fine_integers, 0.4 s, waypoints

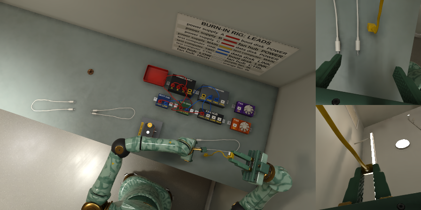R 583 -156 543, -2 96 29, -99 -6 14, 17. L 560 -97 98, 4 -40 -91, -99 -12 1, 90. Base. Camera 510 105 1272, 17 7 -98, 42 -91 1
58259,-15617,54271,-9383,10727,14736,1682,55982,-9704,9799,21164,-18718,4432,9015,0,0,0

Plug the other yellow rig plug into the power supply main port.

54473,-16438,58250,-10350,10169,15879,47,51340,-11717,11425,21144,-15679,9127,9015,-5,11,-2
